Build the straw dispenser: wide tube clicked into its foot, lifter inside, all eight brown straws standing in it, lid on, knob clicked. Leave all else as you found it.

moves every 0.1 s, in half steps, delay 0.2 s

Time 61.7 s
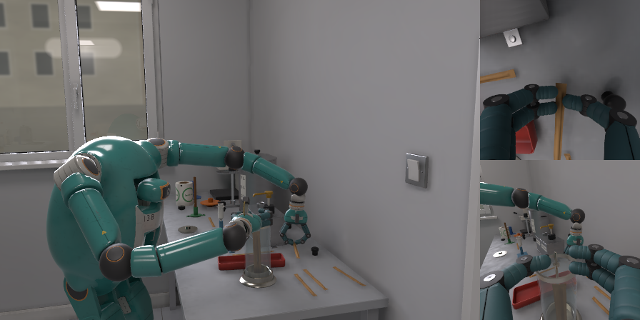C508 R512591571528500596596500472021t500480629i512519631m488519631e424601500 L553642647492600502600508500005t500512629i512489630m488490630e496562681

R443470414e439476450 L457440459505474526500
R443478412e439480456 L457440459505474526500
R443488412e441496472 L457438461505474526500
R441496410e441506482 L455440461505474528500
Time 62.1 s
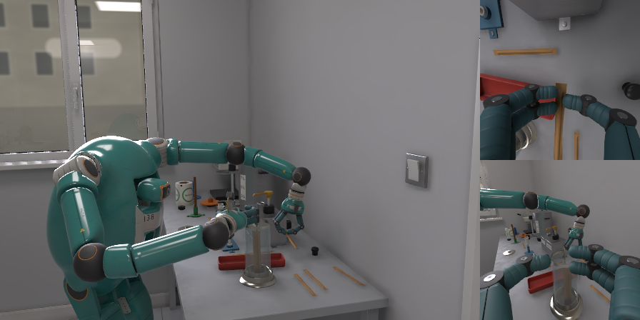C508 R500584553529500596596500471021t500480629i512519631m488519631e413597489 L544628638473596502595526519005t500512630i512489630m488490630e497557676

R439498410e442502484 L459436461505474526500
R441502410e448508490 L457442461505474526500
R441504410 L457442459505474526500
R443510412e460506495 L457442461505474526500
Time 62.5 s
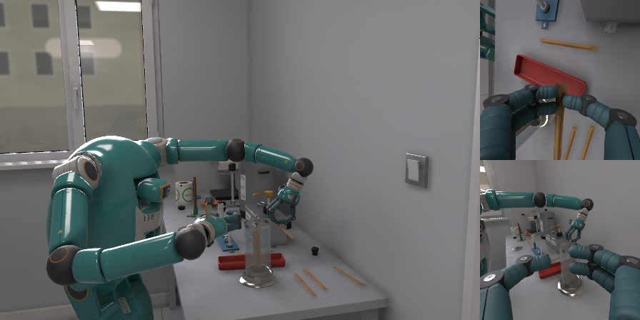C508 R487583533528500596596500472021t500480629i512519631m488519631e399596484 L534615629455589498582543538005t500512630i512489630m488490630e498553670

R443516412e466508499 L457438461505474526500
R445528416 L457440463505474526500
R448532422 L455440461505474526500
R456532435 L457440461503474526500
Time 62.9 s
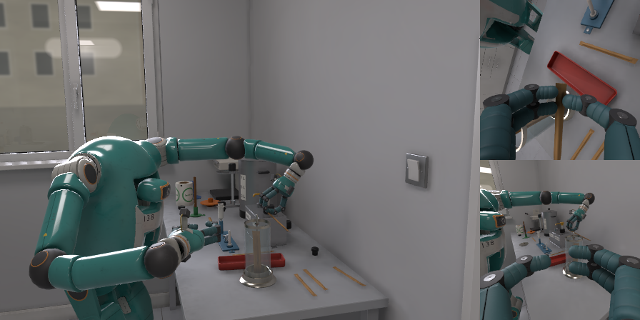C508 R473586511528500596596500472021t500480629i512519631m488519631e388598482 L523600619438578490560556557005t500512630i512489630m488490630e498549668

R469524453 L457442463503474528500
R481516471 L457442463505472528500
R492508486 L455440461505472526500
L455440461505474526500
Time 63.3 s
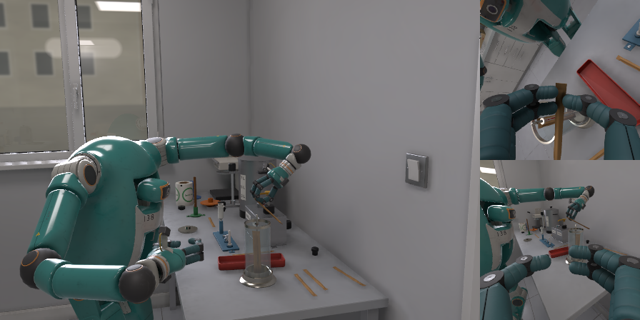C508 R466592500528500596596500472021t500480629i512519631m488519631e385597481 L513587610427565478536563568005t500512630i512489630m488490630e498547670

L455440463505474526500
L455442463505472526500
L455440461505472528500
L457440461503474528500
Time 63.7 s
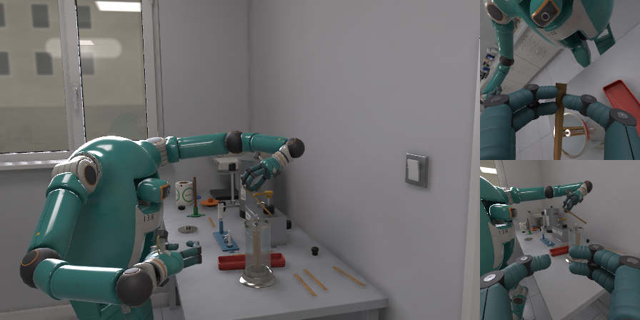C508 R466592500528500596596500472021t500480629i512519631m488519631e385597481 L503573602421551465509565576005t500512630i512489630m488490630e497544676

L455440461503474526500
L455440463505472526500
L455440463505472526500e489476532
L455440463505474526500
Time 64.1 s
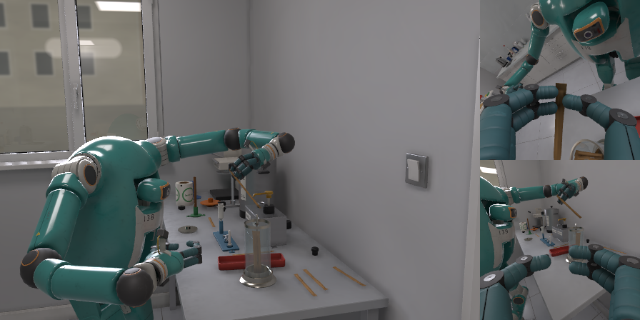C508 R466592500528500596596500472021t500480629i512519631m488519631e385597481 L494562594421539453485562577005t500512630i512489630m488490630e496542680

L455442463505474526500
L455442463505474526500
L453440463503474526500
L453440461503472526500
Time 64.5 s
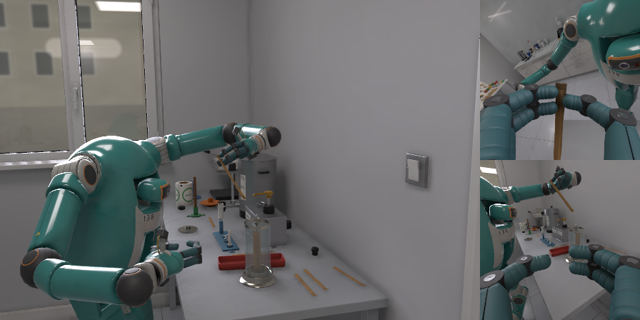C508 R466592500528500596596500472021t500480629i512519631m488519631e385597481 L483547584426524437455552573005t500512630i512489630m488490630e493536687

L455440463505472526500e485464518
L453440461505474526500e480446513
L455446459505474526500e478440505
L457450453503474524500e480444497
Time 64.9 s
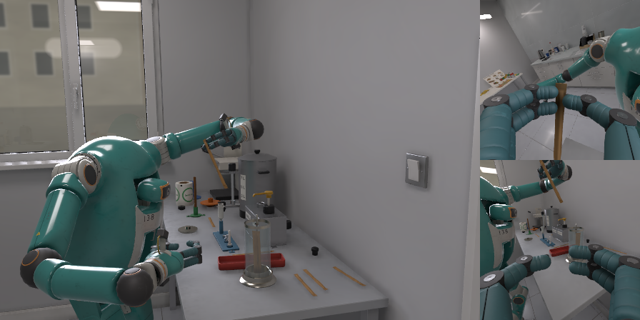C508 R466592500528500596596500472021t500480629i512519631m488519631e385597481 L473533575436513424432538563005t500512630i512489630m488490630e490528691

L462464443505472526500e488458484
L466476435505472526500e495466472
L468488427505472526500e503478456
L472500421505472526500e518506445
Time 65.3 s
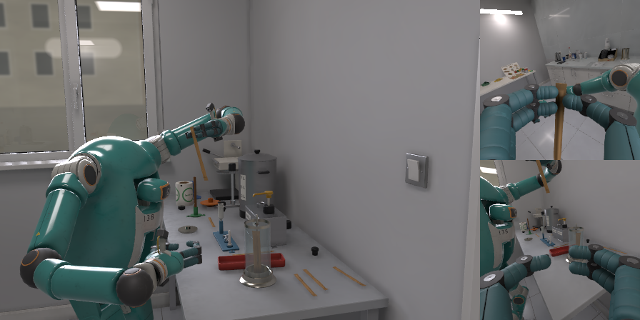C508 R466592500528500596596500472021t500480629i512519631m488519631e385597481 L465525565449506414417523551005t500512630i512489630m488490630e487519690

L474502425505476522500e530538441
R500500500 L480502435503480520500
L487500454502484516500
L493500474502488510500
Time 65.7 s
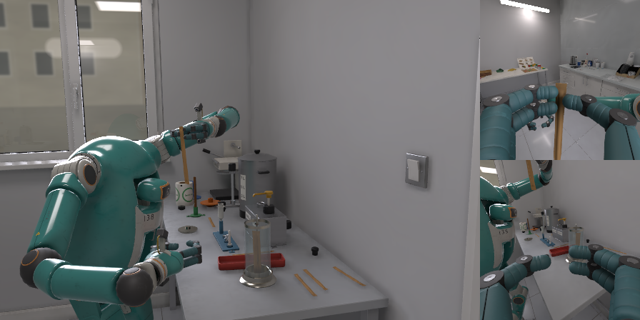C508 R466592500528500596596500472021t500480629i512519631m488519631e385597481 L459524548465502406407506535005t500512630i512489630m488490630e490519679

L496498488
hold
hold
Lt500494496m500503499
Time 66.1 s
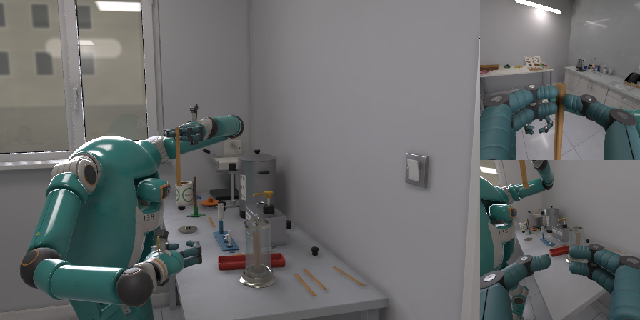C508 R466592500528500596596500472021t500480629i512519631m488519631e385597481 L458524543471501404404499529005t500512630i512489630m488490630e494528671

hold
B501499506
B503497516
L500500500 B506494528
B509492539
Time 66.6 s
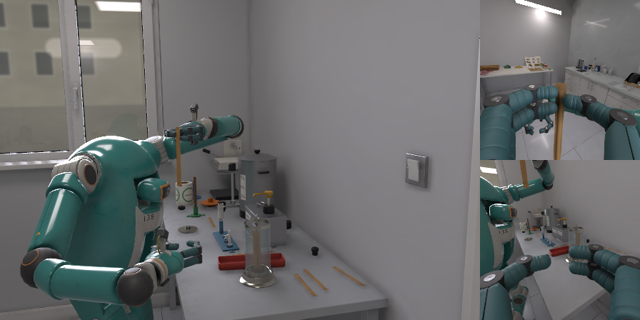C508 R466592500527500596596500473021t500480629i512519631m488519631e386597481 L459524543472500404404500528005t500512629i512489630m488489631e494529671

B511490549
B513489557
B515487565
B516486571
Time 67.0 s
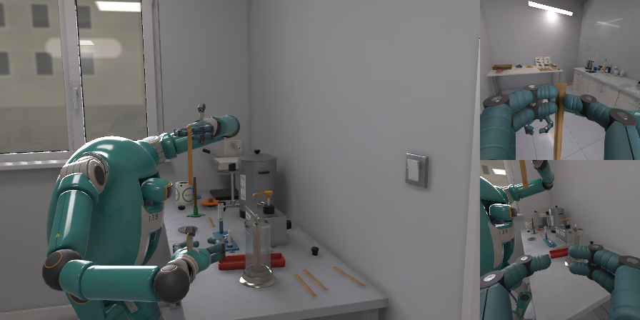C508 R483592506515500599599500485021t500480629i512519631m488519631e410597476 L470524548485500401401500515005t500512629i512489630m488489631e487529681

B517486574
B518486577
B518485579
B517485578
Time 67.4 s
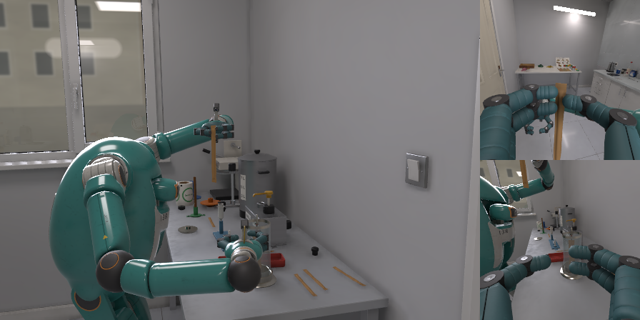C508 R509592521493500600600500507021t500480629i512519631m488519631e445597476 L487524559506500400400500494005t500512629i512489630m488489631e475529693

B516486575
B516487571
B515488564
B513489555
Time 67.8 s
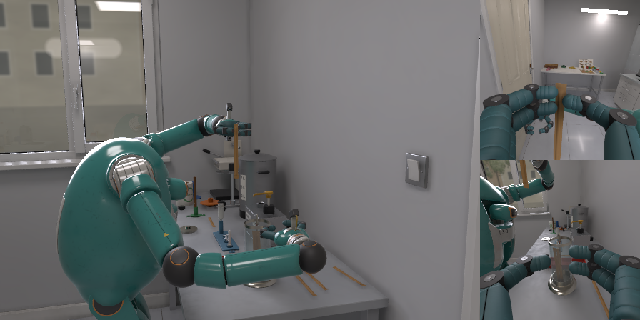C508 R532592543470500595595500530021t500480629i512519631m488519631e480597484 L502524574529500404404500471005t500512629i512489630m488489631e460529702

B510490548
B508492538
B506495526
B503497515
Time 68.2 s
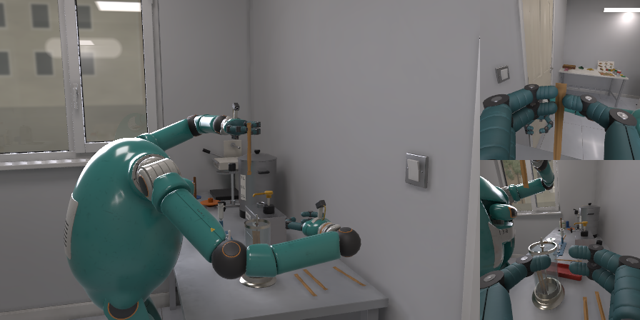C508 R546592561455500589589500545021t500480629i512519631m488519631e501597493 L511524587544500410410499456005t500512629i512489630m488489631e449529706

hold
hold
hold
hold
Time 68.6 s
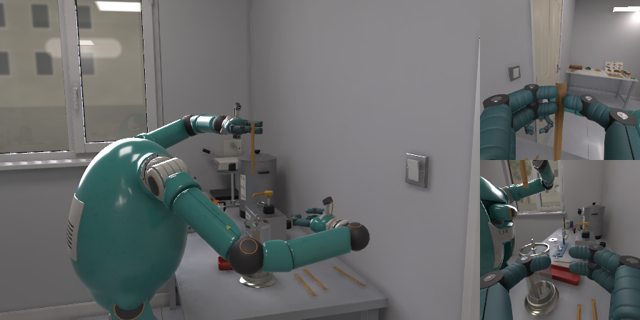C508 R549592566451500587587500549021t500480629i512519631m488519631e505597495 L513524591548500412412499452005t500512629i512489630m488489631e447529706

hold
R502502506496500498500 L502512500500502500500
R504504514492502496500 L502528500500506500500
R509510526484502494500 L504554502500510500500
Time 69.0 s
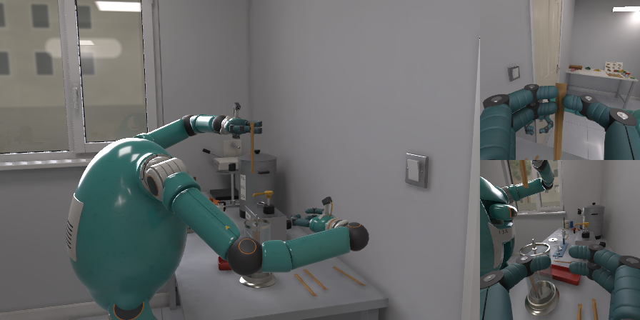C508 R548592565452500588588500548021t500480629i512519631m488519631e505596495 L513524591548500412412500452005t500512629i512489630m488489631e447529706

R513514536476502491500 L506578502500516500500
R517518547470504489500 L508596502500520500500
R518520553468504487500 L508604504500520500500
R518520555466504485500 L508600504500520500500
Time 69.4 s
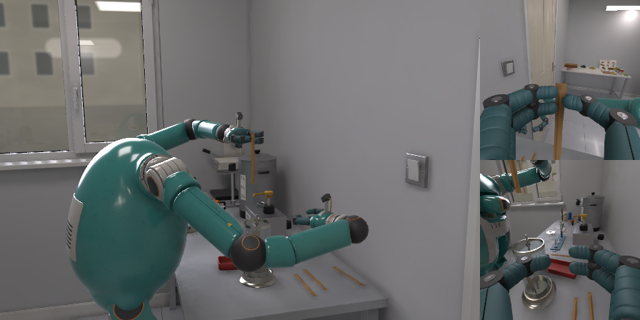C508 R550595572453515587588502547021t500480629i512519631m488519631e508593497 L513538591539500408408500461005t500512629i512489630m488489631e450536706

R518520555464506485500 L508588502500518500500
R518520555464506485500 L504562500500512500500
R516522557466504487500 L502540500500506500500
R516520557466504487500 L502518500500504500500
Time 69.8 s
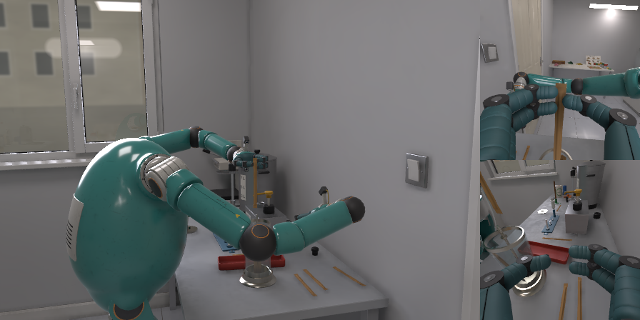C508 R554599582458538583590504544021t500480629i512519631m488519631e513589500 L515556591527500404404500473005t500512629i512489630m488489631e453542705

R516522557464506485500
R515526548466506485500
R511534540466504487500
R507542528466504487500
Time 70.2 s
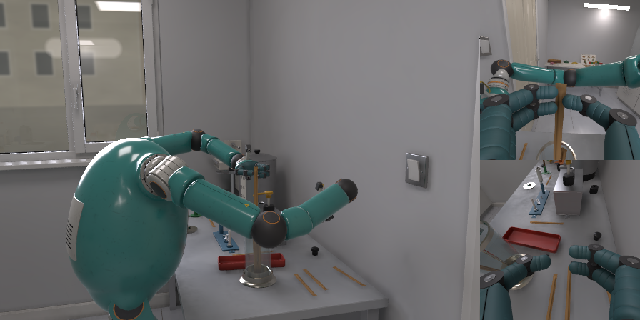C508 R559606595467565569592505539021t500480629i512519631m488519631e522582510 L515562591524500403403500476005t500512629i512489630m488489631e454544704

R504550516466506485500
R502556508464506485500
R498558506464504485500
R498562504466504485500
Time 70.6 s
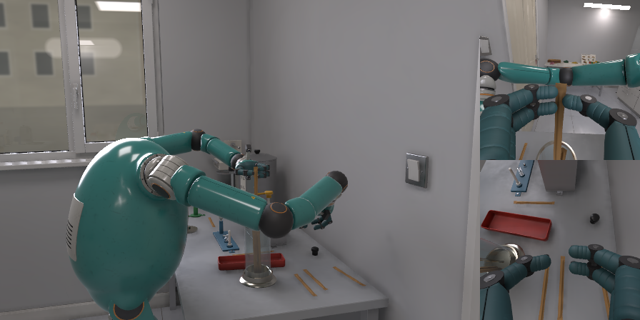C508 R560616600477583551594505534021t500480629i512519631m488519631e525580516 L515562591524500403403500476005t500512629i512489630m488489631e454544704

R498562504466504487500
R498560504466504487500
R498560504466504485500
R498562504466504485500
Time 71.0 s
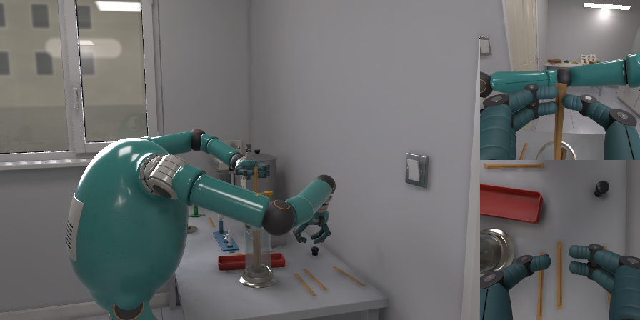C508 R560630600487595528595504531021t500480629i512519631m488519631e527580523 L515561591524500403403500476005t500512629i512489630m488489631e454544704

R500562504470504487500
R500556502478504491500
R498548502484502494500
R498534500
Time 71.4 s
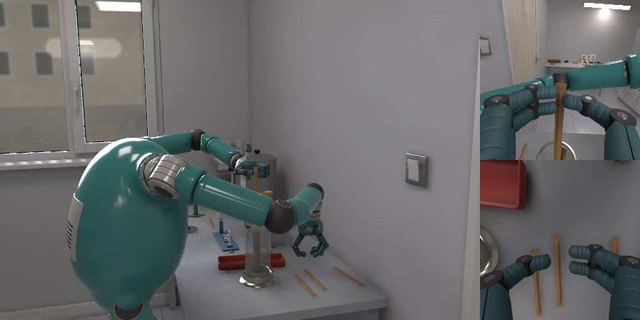C508 R560643600498600506596501528021t500480629i512519631m488519631e528583531 L515561591524500403403500476005t500512629i512489630m488489631e454544704

R500520500496500498500
R500510500
hold
hold
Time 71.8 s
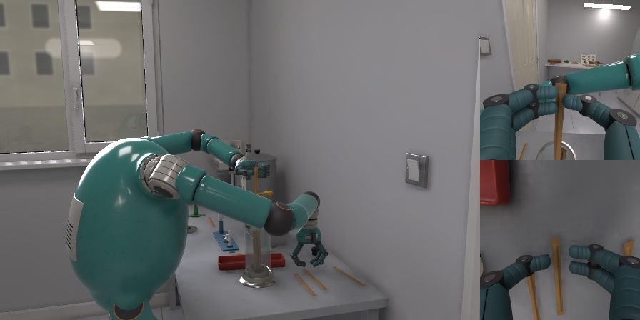C508 R560649600500600500596500527021t500480629i512519631m488519631e528585534 L515561591524500403403500476005t500512629i512489630m488489631e454544704

hold
L498504502
L498512504
L498528504
L498542504
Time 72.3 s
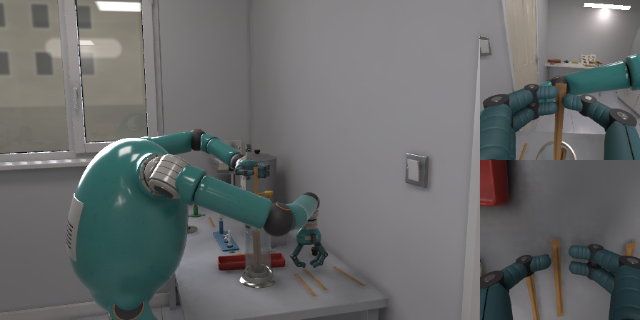C508 R560650600500600500596500527021t500480629i512519631m488519631e528585534 L515562591524500403403500476005t500512629i512489630m488489631e454545704

L500558502
L500570500
L500578500
L500580500
